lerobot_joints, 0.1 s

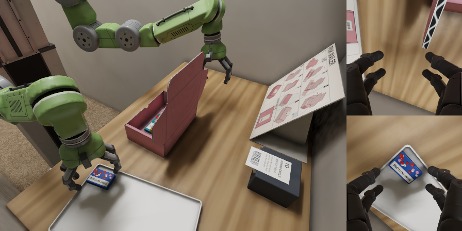R joints -6 -25 88 51 62 -150 8, 467 -155 861, 0 0 -100, 49 87 0, 83, tips 18 -50 147, 18 49 147, -18 49 147, -18 -50 146. L joints 20 9 74 34 49 -129 36, 600 377 933, 24 4 -97, -96 -15 -25, 73, tips 18 44 146, 18 -44 146, -18 -44 147, -18 44 146. Torso joints 636. Base. Camera 771 -270 1318, -36 64 -68, 86 51 3
{"right_j1.pos": -6.0, "right_j2.pos": -25.2, "right_j3.pos": 87.7, "right_j4.pos": 51.2, "right_j5.pos": 62.4, "right_j6.pos": -150.4, "right_j7.pos": 7.7, "right_grip.pos": 66, "right_thumb_x.pos": 18.3, "right_thumb_y.pos": -49.9, "right_thumb_z.pos": 147.0, "right_index_x.pos": 18.4, "right_index_y.pos": 49.3, "right_index_z.pos": 147.0, "right_middle_x.pos": -18.4, "right_middle_y.pos": 49.3, "right_middle_z.pos": 147.0, "right_ring_x.pos": -18.4, "right_ring_y.pos": -49.9, "right_ring_z.pos": 146.4, "left_j1.pos": 20.1, "left_j2.pos": 9.4, "left_j3.pos": 73.6, "left_j4.pos": 34.0, "left_j5.pos": 48.8, "left_j6.pos": -129.1, "left_j7.pos": 36.0, "left_grip.pos": 58, "left_thumb_x.pos": 18.4, "left_thumb_y.pos": 44.4, "left_thumb_z.pos": 146.5, "left_index_x.pos": 18.4, "left_index_y.pos": -44.5, "left_index_z.pos": 146.3, "left_middle_x.pos": -18.4, "left_middle_y.pos": -44.0, "left_middle_z.pos": 146.6, "left_ring_x.pos": -18.4, "left_ring_y.pos": 44.0, "left_ring_z.pos": 146.3, "t1.pos": 636.2, "forward.pos": 0.0, "left.pos": 0.0, "turn_left.pos": 0.0}

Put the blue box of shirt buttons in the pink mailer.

{"right_j1.pos": -5.6, "right_j2.pos": -24.7, "right_j3.pos": 85.9, "right_j4.pos": 53.0, "right_j5.pos": 63.7, "right_j6.pos": -152.0, "right_j7.pos": -0.9, "right_grip.pos": 66, "right_thumb_x.pos": 18.3, "right_thumb_y.pos": -50.1, "right_thumb_z.pos": 147.0, "right_index_x.pos": 18.4, "right_index_y.pos": 49.7, "right_index_z.pos": 147.0, "right_middle_x.pos": -18.4, "right_middle_y.pos": 49.7, "right_middle_z.pos": 147.0, "right_ring_x.pos": -18.4, "right_ring_y.pos": -49.7, "right_ring_z.pos": 147.1, "left_j1.pos": 20.1, "left_j2.pos": 9.4, "left_j3.pos": 73.6, "left_j4.pos": 34.0, "left_j5.pos": 48.8, "left_j6.pos": -129.1, "left_j7.pos": 36.0, "left_grip.pos": 58, "left_thumb_x.pos": 18.4, "left_thumb_y.pos": 44.2, "left_thumb_z.pos": 146.5, "left_index_x.pos": 18.4, "left_index_y.pos": -44.5, "left_index_z.pos": 146.3, "left_middle_x.pos": -18.4, "left_middle_y.pos": -44.3, "left_middle_z.pos": 146.7, "left_ring_x.pos": -18.4, "left_ring_y.pos": 44.1, "left_ring_z.pos": 146.0, "t1.pos": 636.2, "forward.pos": 0.1, "left.pos": 0.0, "turn_left.pos": 0.0}
